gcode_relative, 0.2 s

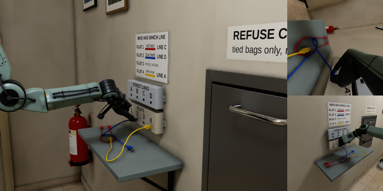R 641 258 102, 69 22 -69, -21 97 9, 1, tips 18 41 149, 22 69 150, 8 54 76, -13 52 67. Camera 428 -977 434, 21 96 -18, 98 -22 0

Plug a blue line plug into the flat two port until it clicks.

G91 G1 X0.1 Y-0.2 Z0.3 A-0.3 B0.0 C0.0 S0.0
